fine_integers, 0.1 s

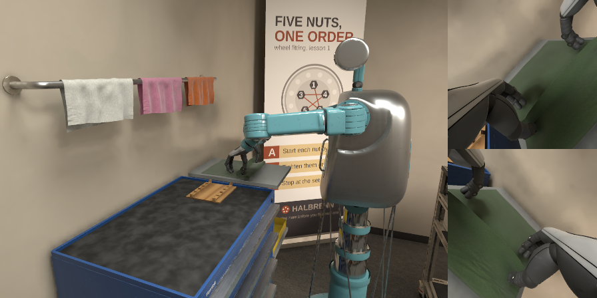R 547 -150 985, 0 0 -100, 99 13 0, 43, tips 15 18 125, 21 75 125, 4 76 125. L 537 52 985, 0 1 -100, -100 4 0, 42, tips 15 -18 124, 21 -75 126, 4 -75 125. Base. Camera -27 1288 1439, 44 -86 -24, -89 -46 -1
54655,-15035,98507,-20665,-23619,-21,4253,1509,1791,12480,2127,7528,12512,427,7560,12473,53747,5190,98520,-21748,22604,53,4195,1504,-1837,12396,2084,-7537,12562,395,-7525,12544,0,0,0

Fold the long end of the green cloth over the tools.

55829,-15045,98585,-20681,-23618,-53,4259,1518,1719,12428,2132,7535,12509,403,7589,12498,54893,5295,98531,-21747,22596,32,4236,1490,-1762,12435,2085,-7581,12583,394,-7482,12516,-12,17,0
